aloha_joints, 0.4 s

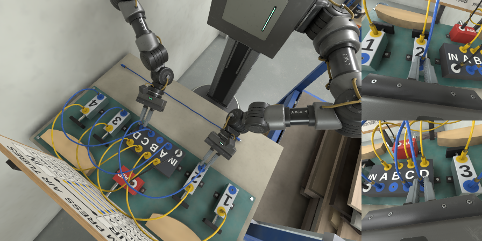R joints 95 20 -125 99 -23 -51 -41, 689 -108 90, 83 17 -52, 20 -98 0, 12. L joints 96 29 -126 105 -26 -56 -37, 676 193 90, 85 -5 -53, -6 -100 0, 12. Torso joints 741. Base. Camera 865 160 768, -37 -20 -91, -59 80 7
[1.677, 0.509, -2.193, 1.838, -0.456, -0.974, -0.645, 0.11, 1.666, 0.354, -2.185, 1.736, -0.396, -0.895, -0.709, 0.11, 0.741, 0.000, 0.000, 0.000]

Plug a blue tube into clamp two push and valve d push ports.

[1.631, 0.526, -2.150, 1.818, -0.438, -0.970, -0.706, 0.00, 1.649, 0.348, -2.195, 1.715, -0.372, -0.885, -0.722, 0.00, 0.740, 0.000, 0.000, 0.000]
